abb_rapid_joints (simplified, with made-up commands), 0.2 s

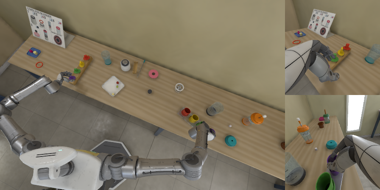R joints 46 100 -88 76 -135 46 -14, 426 -884 147, 56 -37 -74, -54 -84 0, 7, tips 16 34 135, 17 68 136, 7 47 74, -11 45 65. L joints 48 75 -55 101 -141 45 -66, 699 341 182, 44 -47 -77, -74 -68 0, 51, tips 13 -17 134, 25 -84 136, 7 -85 136, -11 -85 131. Torso joints 833. Base. Camera 173 -336 1365, 36 3 -93, 14 -99 2
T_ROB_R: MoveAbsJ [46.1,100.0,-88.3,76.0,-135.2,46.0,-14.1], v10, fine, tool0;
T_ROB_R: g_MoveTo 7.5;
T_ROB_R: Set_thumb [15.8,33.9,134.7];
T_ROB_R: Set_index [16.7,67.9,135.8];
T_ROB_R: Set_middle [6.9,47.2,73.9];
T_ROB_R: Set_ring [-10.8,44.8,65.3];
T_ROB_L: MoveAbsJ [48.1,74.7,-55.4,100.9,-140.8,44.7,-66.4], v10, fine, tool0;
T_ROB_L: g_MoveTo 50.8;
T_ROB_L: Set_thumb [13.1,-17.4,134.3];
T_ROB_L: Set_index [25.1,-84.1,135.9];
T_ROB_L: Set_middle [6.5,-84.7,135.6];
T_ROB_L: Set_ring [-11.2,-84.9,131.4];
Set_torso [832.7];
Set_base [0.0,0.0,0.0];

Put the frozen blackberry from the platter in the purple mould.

T_ROB_R: MoveAbsJ [48.3,97.5,-93.2,69.0,-131.1,43.3,-15.7], v150, fine, tool0;
T_ROB_R: g_MoveTo 0.0;
T_ROB_R: Set_thumb [14.8,38.9,133.7];
T_ROB_R: Set_index [17.3,63.2,134.7];
T_ROB_R: Set_middle [6.8,47.1,74.1];
T_ROB_R: Set_ring [-10.8,44.3,65.6];
T_ROB_L: MoveAbsJ [48.2,74.7,-55.4,100.9,-140.6,44.7,-66.4], v10, fine, tool0;
T_ROB_L: g_MoveTo 51.2;
T_ROB_L: Set_thumb [13.1,-17.0,134.3];
T_ROB_L: Set_index [25.1,-83.9,135.9];
T_ROB_L: Set_middle [6.5,-84.9,135.6];
T_ROB_L: Set_ring [-11.2,-84.7,131.4];
Set_torso [831.8];
Set_base [0.0,-0.1,0.0];
